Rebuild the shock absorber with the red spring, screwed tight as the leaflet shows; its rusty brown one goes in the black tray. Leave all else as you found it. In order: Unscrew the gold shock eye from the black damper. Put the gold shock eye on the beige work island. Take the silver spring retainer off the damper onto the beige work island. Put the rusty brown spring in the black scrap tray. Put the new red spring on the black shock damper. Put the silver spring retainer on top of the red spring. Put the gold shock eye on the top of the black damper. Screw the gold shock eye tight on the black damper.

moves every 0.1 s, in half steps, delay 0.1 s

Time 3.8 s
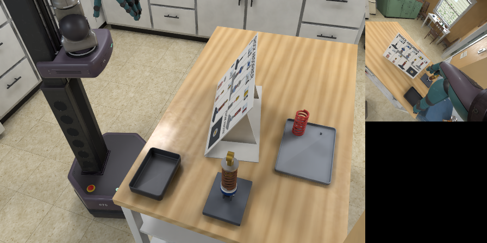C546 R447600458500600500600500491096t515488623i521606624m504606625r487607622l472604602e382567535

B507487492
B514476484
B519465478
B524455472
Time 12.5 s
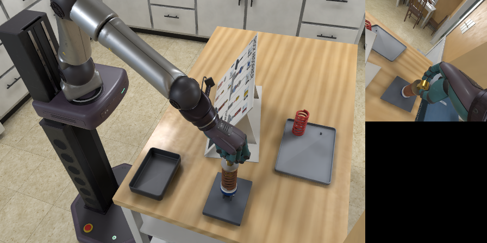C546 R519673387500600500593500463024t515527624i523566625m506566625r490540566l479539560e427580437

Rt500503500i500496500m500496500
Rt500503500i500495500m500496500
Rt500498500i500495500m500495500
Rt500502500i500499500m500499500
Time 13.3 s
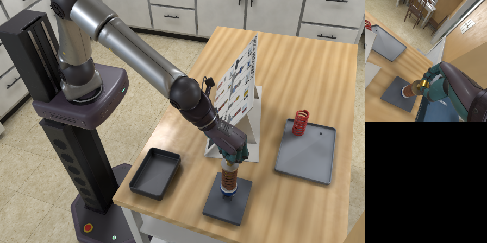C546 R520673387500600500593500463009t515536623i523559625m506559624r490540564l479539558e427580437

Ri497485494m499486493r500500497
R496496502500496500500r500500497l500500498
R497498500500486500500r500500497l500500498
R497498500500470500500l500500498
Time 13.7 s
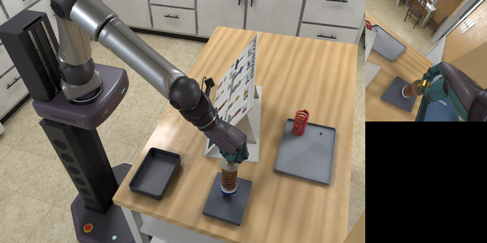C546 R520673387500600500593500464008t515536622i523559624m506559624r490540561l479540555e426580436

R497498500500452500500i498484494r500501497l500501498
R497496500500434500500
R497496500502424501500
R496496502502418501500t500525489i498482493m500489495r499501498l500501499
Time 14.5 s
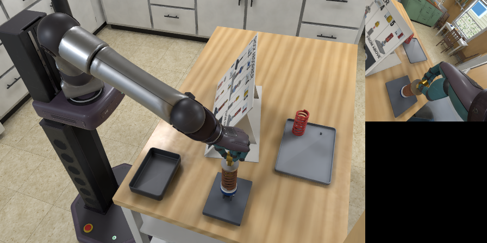C546 R520673387500600499594500533006t524537622i521563626m506554623r490542556l478542551e422592415

R495498503500466503500
Rt494524489i499481492m500490495
Ri497483493m499487493
R497498500
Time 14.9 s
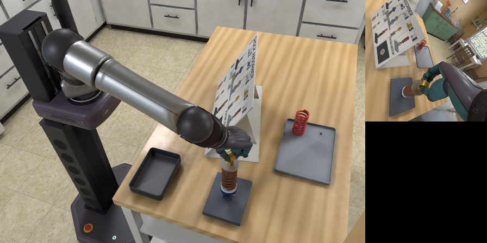C546 R519673387501600500583500555008t515536623i524559625m507559625r490543556l478542551e424598410

R498498499500500500500t501525489i497485494
R498498499
hold
R498498499499500502500t501519492i498489496m500489495
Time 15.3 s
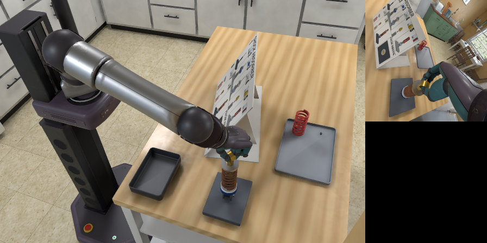C546 R519673388501600500583499556008t513536623i524559625m505559624r490543556l478542551e424598410

R498498499499498502500t500507498i499496499m500496499
R498498499499496502500t500499500i500501500m500501500
R498498499500498500500t500497500i500503500m500503500
R497498497503502497500t499495500i500505500m500505500
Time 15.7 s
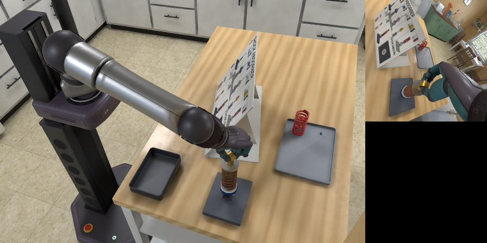C546 R519673387501600500582499557011t514534623i524561625m505561625r490543556l478542551e424598410

R494500501506504492500t500484501i500515500m500515500r500499504l501498503
R492502504510504488500t501485501i500513500m500513500l500499503
R488504508511502483500t501490501m501508500r500498507l501498505
R481504511511500483500t501497500l500499503
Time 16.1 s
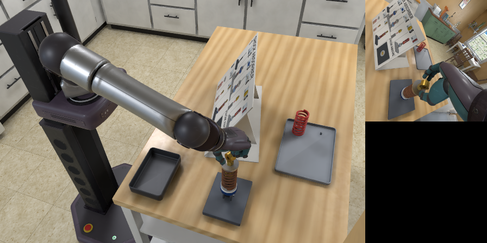C546 R519673387505600504583493556040t514520624i524574625m505575625r490541559l478541554e422599409

R476506511512498482500r500500503
R470504509511498483500r500500502l500500502
R464504507508500486500r500500502
R458502502r500500502
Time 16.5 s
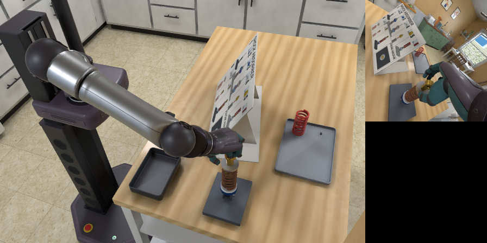C546 R515674389516598510581481555041t515519624i524575625m506575625r490540564l478540557e415600405

R448506489l500500501
R440512469500502500500m500499500r500500501
R454512455l501500501
R479508447m499495499
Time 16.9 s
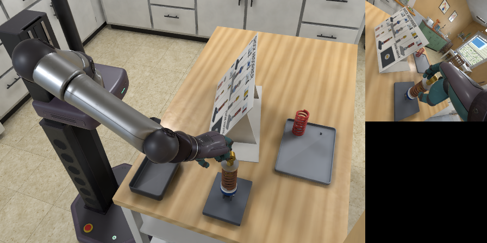C546 R507676387518598512581479555043t515519624i524575625m507579626r490540566l478540559e408599405

R513504452
R535502459m499496499
R549498471m499499500
R553494481m499501501
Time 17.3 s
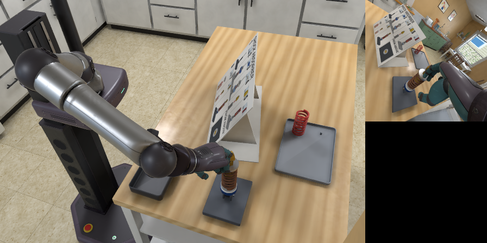C546 R509676378518598512581479554040t515519624i524575625m506572624r490540566l479540559e409603402

R553490501499502502500m500502501
R551484523m500502500
R533484542500502500500
R510488552500502500500i501505501
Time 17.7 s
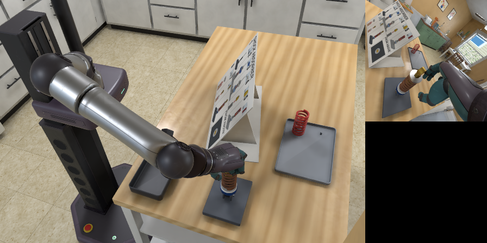C546 R518675379517598511582479554040t515519624i523573625m506575625r490540566l479540559e417606402

R486492553
R473496550
R462498544i501501500
R454500532
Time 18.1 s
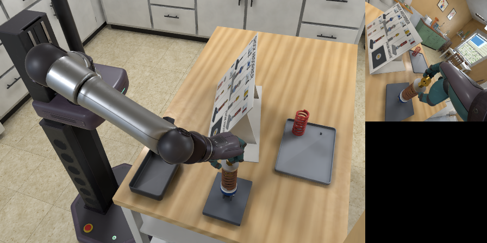C546 R515674387517598511582479553043t515519624i524578626m506576625r490540566l479540559e413601404

R442506505500502500500i500498499m501500500
R437512480m501497500
R451512455
R477508448m500494499
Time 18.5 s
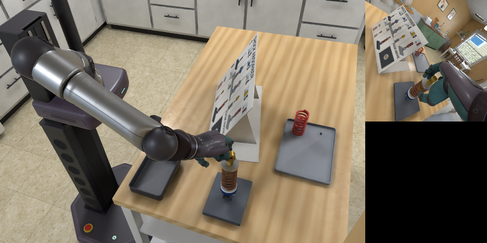C546 R507675387518598511583479552043t515519624i524576625m507578626r490540566l479540559e407598405

R512504450
R534502458
R546498468500502500500m499499500
R553496479m498501501
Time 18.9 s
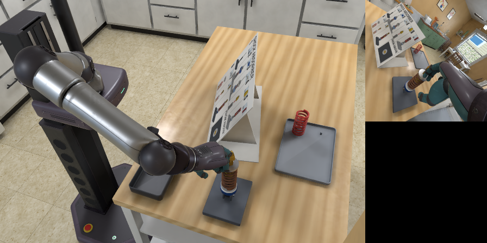C546 R508676379518598511583479552040t515519624i524576625m507572624r490540566l479540559e408602402

R554490500m499502501
R552484521i499502501m500502501
R533484542500502500500i500504501
R510488552i500505501
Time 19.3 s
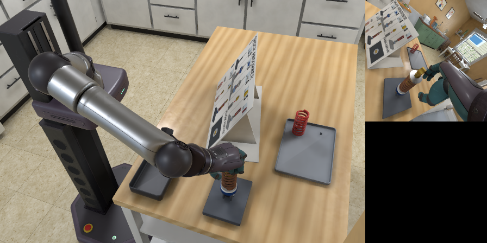C546 R518675379518598512583479551040t515519624i523574625m506574626r490540566l479540559e416605402

R486492553
R475496550i501503500m500501499
R463498542498502499500
R455502530i501499500
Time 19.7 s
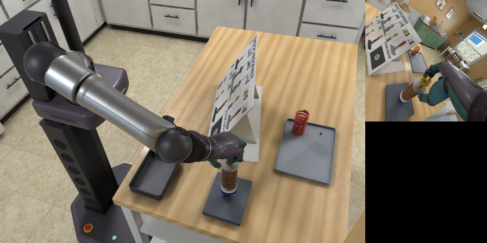C546 R516674387518598512583479551043t515519624i524578626m506575625r490540566l479540559e414601404

R442506505i500498500
R435512481
R450510460m500495500
R477508448502502501500i500499500m500494500
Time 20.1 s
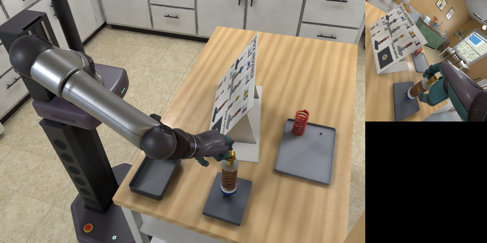C546 R506675386518598511584479551043t515519624i524576626m507578625r490540566l479540559e405598405

R510504452m500495500
R532502457
R545498467
R553496476m499501500
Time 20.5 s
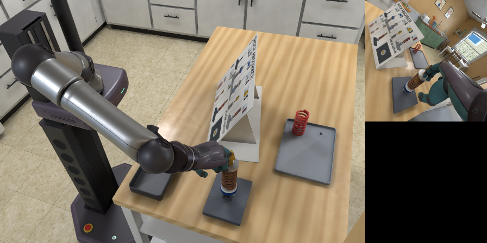C546 R509676378518598511584479550040t515519624i524575626m507572625r490540566l479540559e409603402

R555490498m499502500
R552484519497502500500m500502500
R534484540i500504500m500502500
R511486553
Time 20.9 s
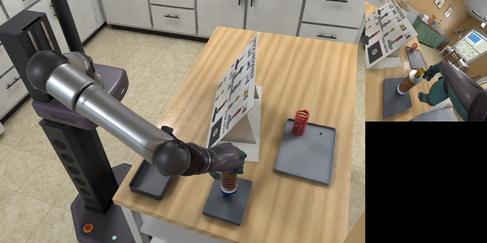C546 R517675378518598511584479549039t515519624i523572625m506574625r490540566l479540559e415605402

R487492554500502500500i500504500m500501500
R474496551i501503500
R465498544
R455502533
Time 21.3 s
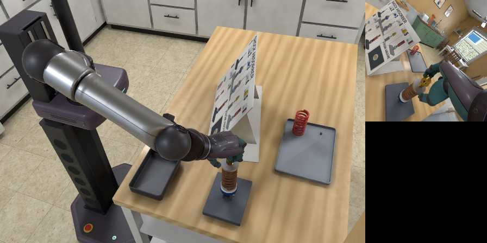C546 R515674388518598510585479548043t515519624i524578625m506576625r490540566l479540559e411599406

R444506506i500498500
R435512481
R450512460500502500500m500496499
R476508450i500499500m500494499
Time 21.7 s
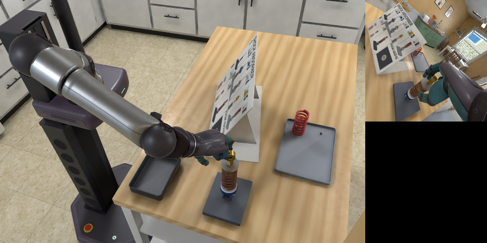C546 R506675387518598510585479548043t515519624i524576625m507578626r490540566l479540559e405597406

R509502451
R531500455
R544498464500502500500m499499500
R551498475m499502500
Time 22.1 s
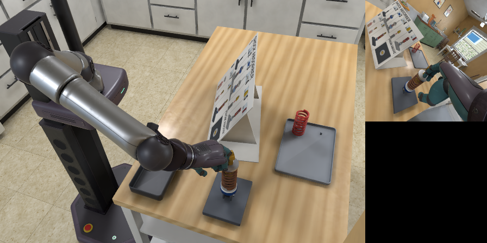C546 R509675379518598510585479548040t515519624i524575625m507572625r490540566l479540559e409602403

R554490497
R552484519m500502500
R535484539500502500500i500504500
R513488551i500505500
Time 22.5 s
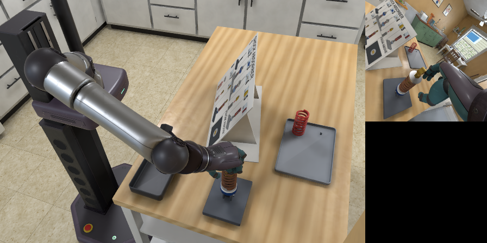C546 R518674379518598510586479547040t515519624i523573625m506574625r490540566l479540559e415603403

R490494554m500501500
R480494551i501503500
R476496542495500506500
R481494533493500512500i500499500
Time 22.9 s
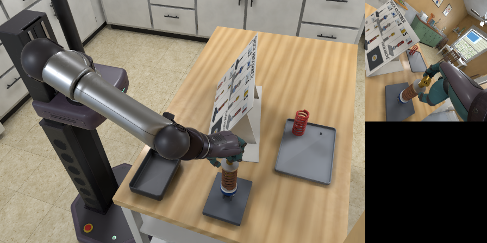C546 R516673387518598510586479547042t515519624i524577625m506575625r490540566l479540559e412600405

R497494523491500518500
R515492517489500520500i500498500
R530492498489500520500
R532492482488500518500
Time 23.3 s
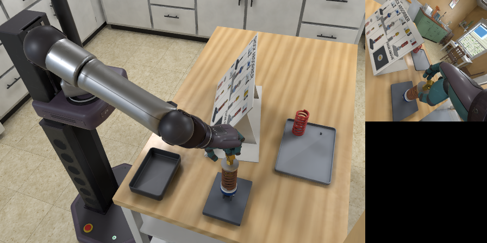C546 R517672390507600504588492548042t515519624i524575625m506575625r490540566l479540559e417594411

R524494480492500514500
hold
hold
hold
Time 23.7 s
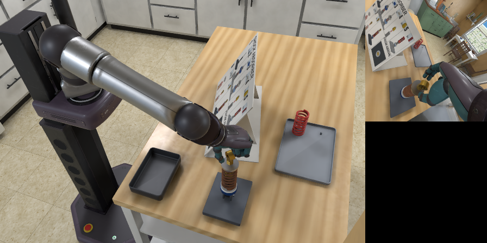C546 R520672387501600501588499548042t515519624i524575625m506575625r490540566l479540559e422596412

R497498500500510500500t500504500i500496500m500496500
R497498500499518502500
R497498500499518502500t500504500i500496500m500496500
R499498502t500503500i500496500m500496500
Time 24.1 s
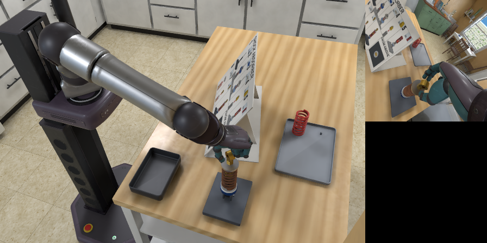C546 R519672387500600500591500541034t515522624i524571625m506572625r490540566l479540559e422594414

R499498502500504500500t500503500i500496500m500496500
Rt500503500i500496500m500496500
Rt500503500i500496500m500496500
Rt500503500i500496500m500496500
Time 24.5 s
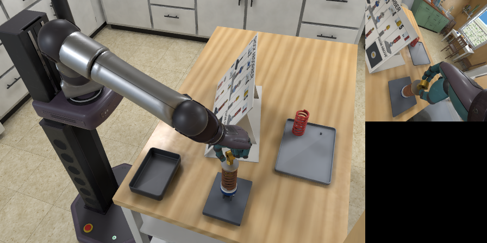C546 R519672387500600500592500539027t515525624i524567625m506567625r490540566l479540559e422593414

Rt500503500i500496500m500496500
Rt500498500i500496500m500496500
Ri500496500m500496500
Ri500496500m500496500
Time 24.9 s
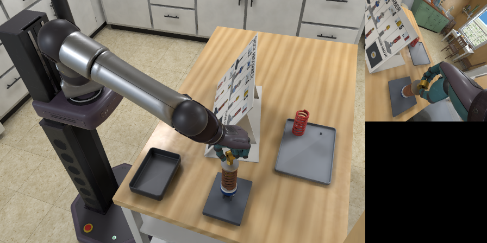C546 R519672387500600500592500539021t515526624i524562625m506562625r490540566l479540559e422593414

Ri500501500m500496500
Rt500503500i500499500m500500499
Rt501510498i499496498m500498498r500500498l500500499
Rt501517496i498492497m500494497r500500497l500500497
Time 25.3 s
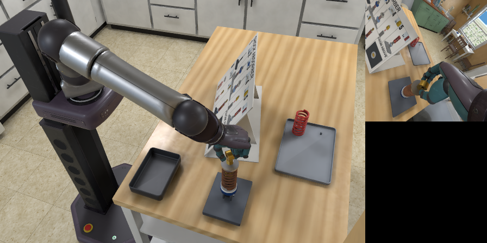C546 R519672387500600500592500539016t515528624i524560625m506560624r490540566l479540559e422593414

R499500502500490500500t502519494i498491497m499492497r500500497
R499498502500480500500t501514495r500500497l501500498
R497496500500472500500t501514496i499490497m499491497r500500497l501501498
R497492500500470500500t501513496i499489496m500490496r500500497l500500498
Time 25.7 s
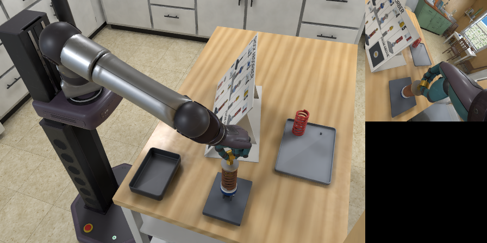C546 R520672387500600500588500548009t516535622i523559625m506558624r490540562l479540556e423595412

R497492500500470500500r500500497l500500498
R497490500500474500500t501514495r500501497l500500498
R497492500500482500500
Ri498490497r500501498l500501498
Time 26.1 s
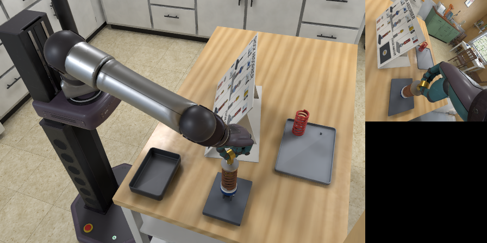C546 R520671387500600500579500561009t516534623i524558625m506558624r490541558l479540553e425599410

hold
hold
Rr499501499l500501499
R497494500
R496478502
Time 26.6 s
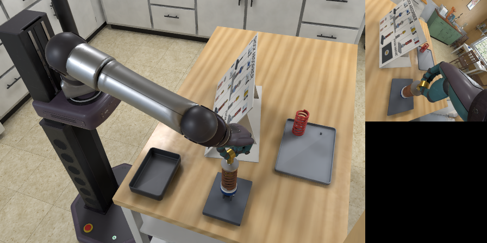C546 R520671387500600501579500562009t516534623i524558625m506558624r490542557l478541551e425599410

R489466504
R463474514
R435500527499502502500
R407528536
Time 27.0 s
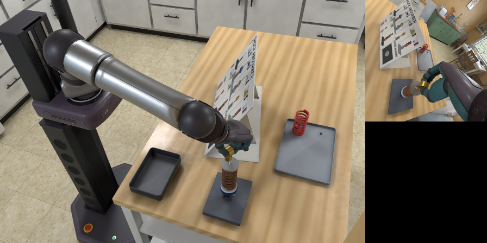C546 R517667388500600500579500562009t515534623i524557625m506558624r490542556l478542551e421595412

R398550541500504503500
R402574539
R416594535
R435610527500502500500
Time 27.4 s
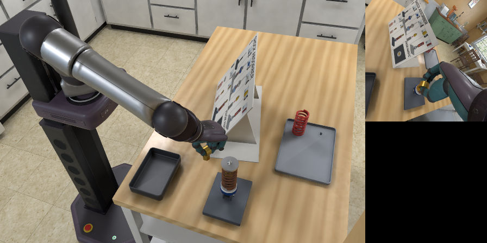C546 R502674394499600500580501560009t515534623i524557625m506558624r490542556l478542551e411590414

R451622519
R466628514499502502500
R476630511
R484622507
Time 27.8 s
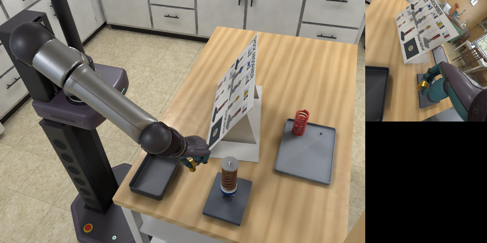C546 R492697397498600500581501559009t515534623i524557625m506558624r490542556l478542551e408596408

R489608507500500500500
R493582502
R496558502
R499538502
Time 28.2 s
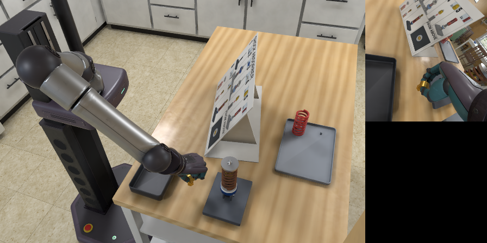C546 R490714398498600500581502559009t515534623i524557625m506558624r490542556l478542551e410603402

R497526503
R499518502
R499512502
R499508502
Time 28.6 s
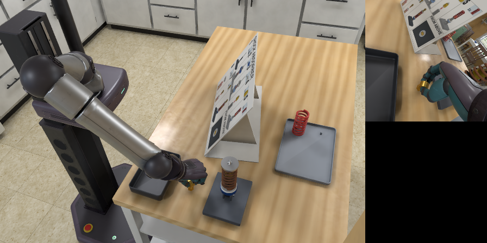C546 R490720398498600500581502559009t515534623i524557625m506558624r490542556l478542551e411608399

R499506502
R499504502
hold
hold
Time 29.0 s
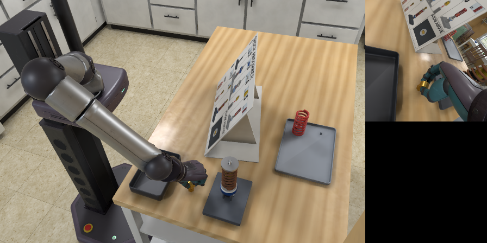C546 R491721398498600500581502559009t515534623i524557625m506558624r490542556l478542551e411608399

R499500502500504500500t501507498i499495498m500495498
R499500502500506500500t500501500i500501500m500500501
Rt500498500i500502500m500502500
R499498502t500496500i500504500m500504500
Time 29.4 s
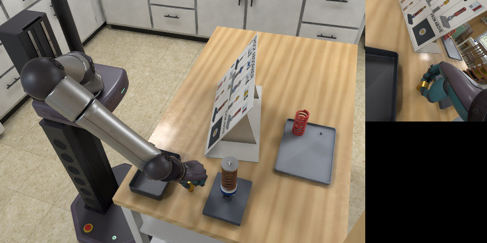C546 R490721398498600500582502557012t515532623i524559625m507559625r490542556l478542551e411608399

R499488502t500489500i500513500m500513499r500500502l500499501
R499474502t500474500i500524500m500524500r500499504l500500503
R499446502t500479501i500523500m500523500l500499503
R499422502t500488501m500514501r500499506l501498506
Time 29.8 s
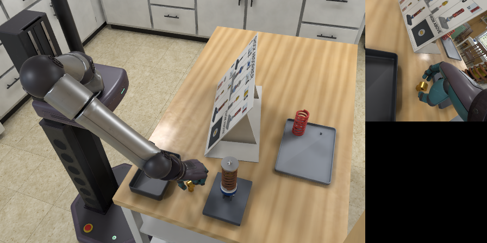C546 R490718398498600500582502557056t515510624i524581625m507581625r490541560l478541554e410606400

R502396501
R504378501r500499504l500500503
R513368497r500500502l500500502
R518366494
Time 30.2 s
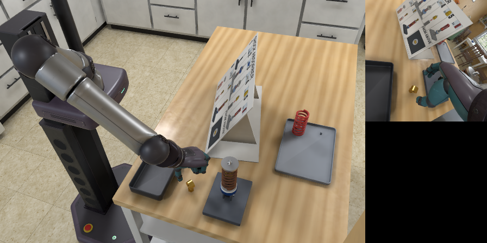C546 R491699398498600500582502557064t515508625i524586625m507586626r490540565l478540558e407595409

R533370488r500500501
R545378485501500498500
R570396477
R589418469
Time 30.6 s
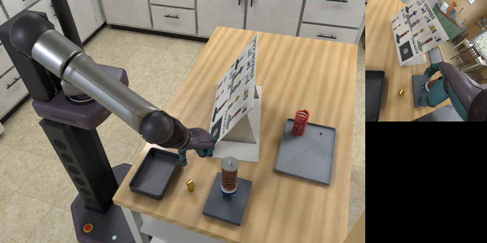C546 R497680395499600500582501557064t515508625i524586625m507586626r490540566l478539559e407589414

R603440462500498497500
R603460462
R581486470
R553508481
